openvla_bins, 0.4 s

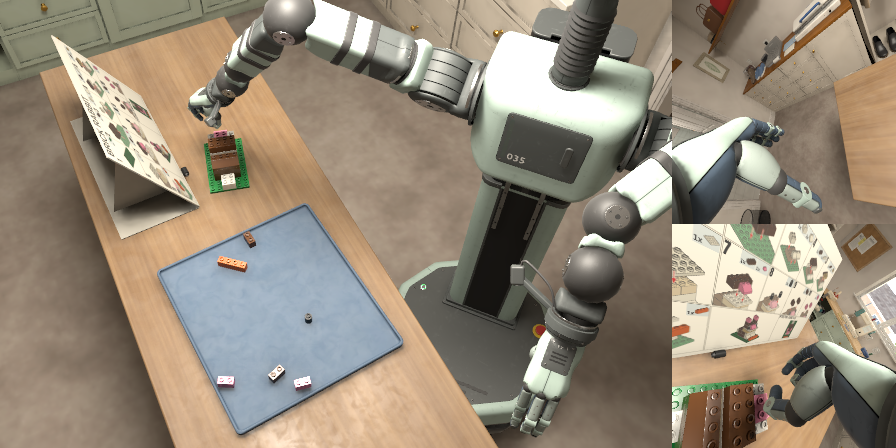R -302 -236 1574, 1 57 82, -83 -46 33, 10, tips 15 23 91, 14 55 92, 6 36 62, -9 34 55. L 266 231 927, 0 57 82, 41 -75 52, 81, tips 13 10 103, 18 -89 104, 3 -89 105, -11 -90 102. Base. Camera 1280, 0 -58 -82

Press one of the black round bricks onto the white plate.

128 128 128 128 128 128 67 128 119 136 126 140 136 128 128 128 128 128 128 128 128 128 128 128 128 255 128 128 128 128 128 128 128 128 128 128 128 128 128 128 128
